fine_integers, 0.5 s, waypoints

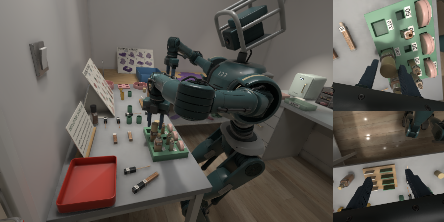R 310 -330 1031, 0 0 -100, -34 94 0, 68. L 389 105 913, 0 -1 -100, -96 26 0, 42. Base. Camera 404 765 1305, -8 -90 -43, -99 4 11
30990,-33017,103067,5371,-30925,-18,6754,38915,10481,91300,19030,-24920,59,4196,0,0,0

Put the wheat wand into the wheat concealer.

30973,-33022,103067,5368,-30927,-20,6754,42699,17187,94956,13431,-26013,1162,2295,-5,1,0
